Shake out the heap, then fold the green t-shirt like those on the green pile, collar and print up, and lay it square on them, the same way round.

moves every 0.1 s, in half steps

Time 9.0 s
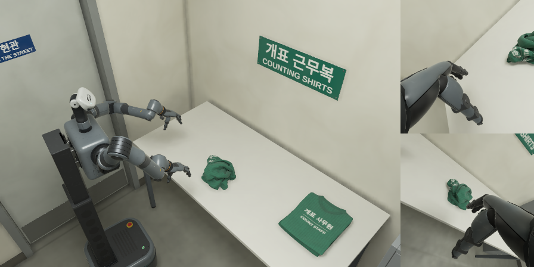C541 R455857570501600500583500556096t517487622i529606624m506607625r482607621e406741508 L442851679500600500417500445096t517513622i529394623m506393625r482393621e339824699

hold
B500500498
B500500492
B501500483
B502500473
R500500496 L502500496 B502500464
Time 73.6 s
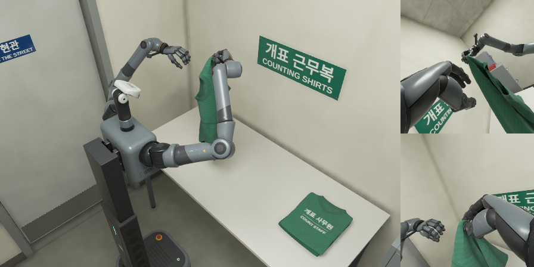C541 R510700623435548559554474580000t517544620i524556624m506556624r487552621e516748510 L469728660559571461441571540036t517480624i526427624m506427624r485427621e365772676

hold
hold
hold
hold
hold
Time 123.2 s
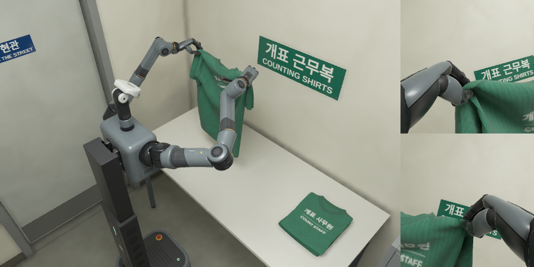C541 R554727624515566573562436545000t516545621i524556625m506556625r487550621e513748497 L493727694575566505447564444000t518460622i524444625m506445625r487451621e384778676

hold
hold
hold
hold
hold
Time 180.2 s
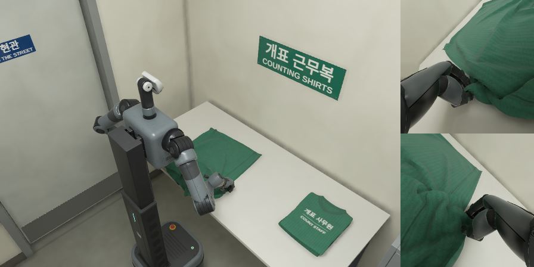C541 R527912590500600500570500572008t517537622i525561625m506562625r486559621e494823494 L433913675501600500414501448010t517465622i525440624m506437624r486440621e340816641

Rt501508498i499493498m500497499 L500504500t501490497i500503499m500502499
Rt501510497i499492497m500496498r500498500 Lt501486495i500506498m500503498
Rt501515494i499490496m500495497 L500502500t502481493i499510497m500506498r500501500
Rt502518493i499488496m500494498 Lt502482492i499511496
Rt503522490i499486494m500493497 L500504500t503481491i499512496m500505498
R502502501t503522490i499485494 Lt503480491i499513496m500506498r500501500
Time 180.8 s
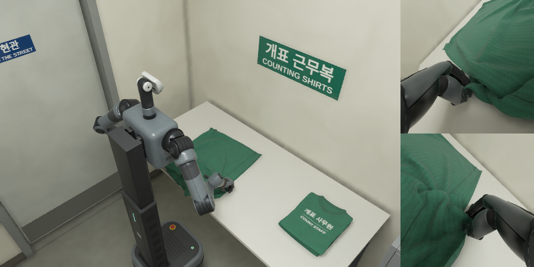C541 R527912589500600500570500572003t517540622i525558624m506560624r487556621e494823493 L433913675501600500414501448000t517457621i525441623m506440623r486442621e340816641

Rt503523490i499484494m500493497r500499500 Li499513495
R502504501 Lr500502500
Rm500492497 L500504500t504480490i499515494m500505498r500502500
Rt503523489i499483493r500499500
hold
Rr500499500
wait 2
R503500497500502500500 L499498502499498502500
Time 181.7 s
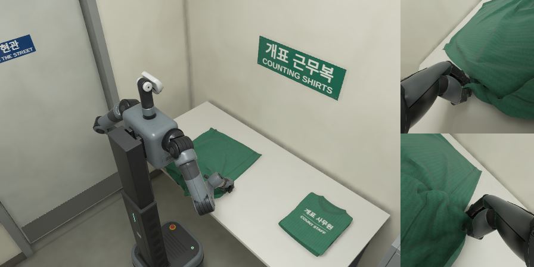C541 R527912590500600500570500572002t517541622i525559625m506560624r487554621e494823494 L433913674500600500414501448000t517456621i525441624m506443622r487444621e340816641

R504492495498506499500 L497492503499494502500
R507484492498508499500 L498484506500490500500
R508476488500512500500 L496476507500488500500t504480490
R507472483500514500500m500491497 L493474508500486500500
R509474481500516500500 L492476509500484500500
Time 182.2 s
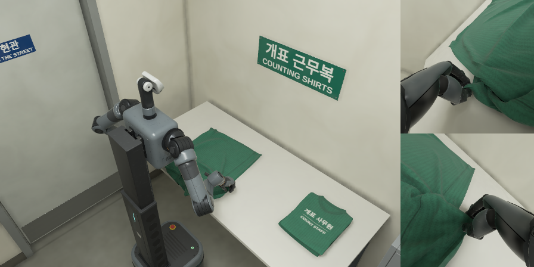C541 R528906587500600500577500564002t517541622i525559625m506560624r487554621e492821491 L432907676500600500420500439000t516456621i525441624m506443622r487444621e339814639

R510482480498518499500 L492482512500482500500
R513492479498518499500t504524489r500499500 L492490512499482502500
R513498477500520500500 L492494515502482501500
R511500475500522500500i499482493 L491496513502482501500
R511500472498522499500 L490498515500482500500
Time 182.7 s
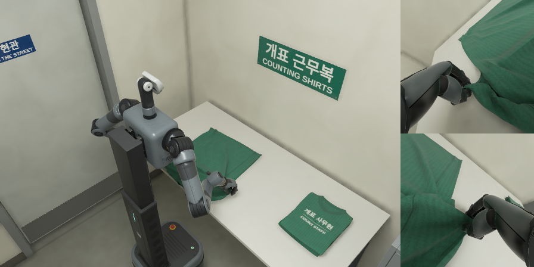C541 R532905581500600500587500549002t516541622i525558625m506560625r487553621e488821488 L429905680500600500432499427000t516456621i525441624m506443622r487444621e338815634

R511500472500520497500 L490498515500482500500
R511500470498520499500m500491496e485496492 L488498516502482501500
R511500470500522500500e487496494 L487498518502482501500
R511500467500522500500 L487500518500484500500
R510500464500522500500 L487500518500482500500
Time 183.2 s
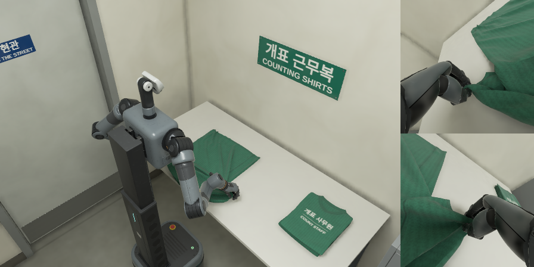C541 R535904572500600500595500531002t516541622i524558625m506560625r487553621e483820487 L426905685500600500445499417000t516456621i525441624m506443622r487444621e339817630

R512500462498522499500 L487498518500482500500
R510500464498520499500 L487498521502484501500
R512500465498520499500 L488500519502484501500e504506498
R511500470500518500500 L491500516500486500500e504504498
R507500477500512500500 L491500513500490500500
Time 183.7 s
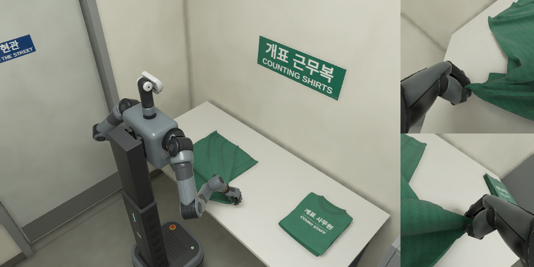C541 R537904563500600500599500513002t515540622i524558625m506560625r487553621e478820485 L423904689500600499457499410000t516456621i525441624m506443622r487444621e340819628

R505500483498508499500 L494500510500492500500
R504500490 L496500507
hold
hold
hold
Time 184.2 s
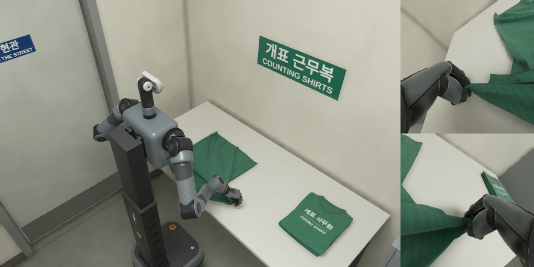C541 R538904562501600500599499511002t515540622i524558625m506560625r487553621e477819484 L423904690500600499460499409000t516456621i525441624m506443622r487444621e341820627

hold
hold
hold
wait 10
R504488501 L503488503
R509474505500498500500 L510472506500502500500
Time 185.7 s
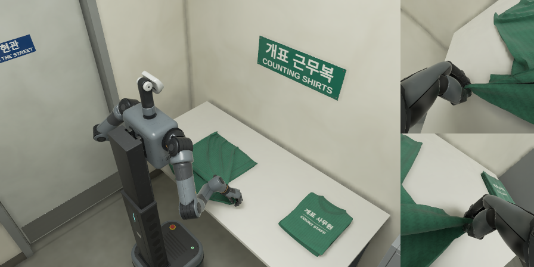C541 R538904562501600499599499511002t515540622i524558625m506560625r487553621e477819484 L423904690500600499460499409000t516456621i525441624m506443622r487444621e341820627

R515456510502494501500e523482489 L518456513
R521444516500492503500e533476487 L524442518502504501500
R527430521500490500500e537474488 L531430522502506501500
R530422524500490500500e539472489 L537422525500506500500
R533418526500490500500e543472493 L537418527500506500500
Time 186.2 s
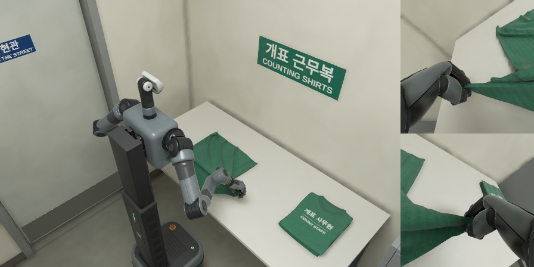C541 R543888566500600500598500518002t515540622i524558625m506560625r487553621e485813481 L430888695500600500456500410000t516456621i525441624m506443622r487444621e340816636

R534418528500490500500 L537418527500506500500
R533420529500488503500 L539420529500506500500
R535420530500488503500 L540420530
R537422530500490500500 L540420533501506498500e516486557
R538422533501492498500 L539420534501506498500
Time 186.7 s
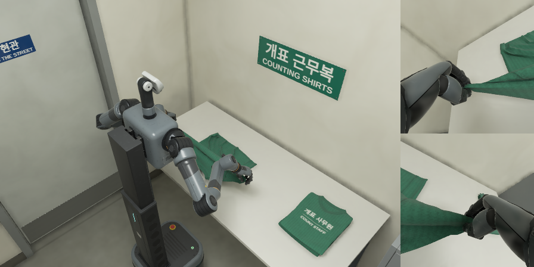C541 R552867574500600500596500527002t516540622i524558625m506560625r487553621e496807482 L440867702500600500452500412000t516456621i525441624m506443622r487444621e342813649

R538422533503492497500e546478511 L538420536503506500500
R538422533501494496500 L541422536504506498500
R540422533501494496500 L541422536504506498500
R543422535501494496500 L542420537504506498500
R545422537501494496500 L542422537503506497500
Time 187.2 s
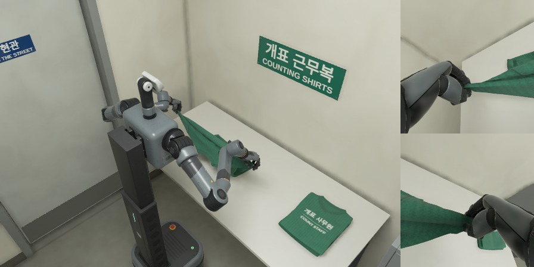C541 R562847583503600501595497532002t516540622i524558625m506560625r487553621e509803487 L450846712501600503447504415000t516455621i525441624m506443622r487444621e350811663

R545424537501494496500e547482528 L542422537503506497500e534480552
R544426538503494497500e547480531 L544424538504506498500
R545426540503494497500e548482537 L544424541505506497500
R548428539501494496500e546484538 L545426540504506495500
R549430541501492496500e544484541 L544428541503506497500
